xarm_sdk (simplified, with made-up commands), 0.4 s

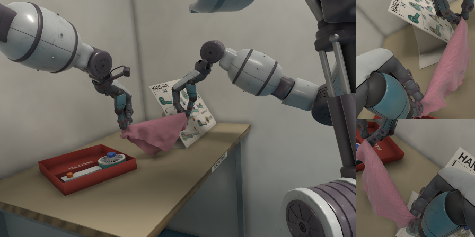R 569 139 159, 0 0 -100, 62 78 0, 0, tips 22 52 151, 30 70 154, 6 68 153. L 504 381 157, 1 0 -100, -93 38 -1, 0, tips 22 -50 152, 30 -69 154, 6 -68 153. Base. Camera -432 378 358, 96 -20 -21, -22 -97 -8
right.set_servo_cartesian([568.9, 138.5, 158.7, 179.9, 0.2, 141.7])
right.set_gripper_position(0)
right.move_thumb(21.5, 52.2, 151.4)
right.move_index(30.3, 69.9, 153.8)
right.move_middle(6.0, 67.8, 152.8)
left.set_servo_cartesian([503.9, 380.8, 156.8, -179.6, -0.1, -112.1])
left.set_gripper_position(0)
left.move_thumb(21.7, -50.1, 151.5)
left.move_index(30.2, -68.7, 154.0)
left.move_middle(6.2, -67.6, 152.7)
base.move(0.0, 0.0, 0.0)

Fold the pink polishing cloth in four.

right.set_servo_cartesian([523.3, 126.4, 104.2, 179.6, 0.3, 141.7])
right.move_thumb(21.9, 56.2, 150.1)
right.move_index(29.5, 63.5, 151.4)
right.move_middle(6.0, 67.6, 152.8)
left.set_servo_cartesian([459.4, 369.2, 102.6, -179.3, 0.4, -112.1])
left.move_thumb(22.3, -55.0, 149.9)
left.move_index(29.7, -61.5, 151.5)
left.move_middle(6.2, -68.4, 152.8)
base.move(0.1, 0.0, 0.0)
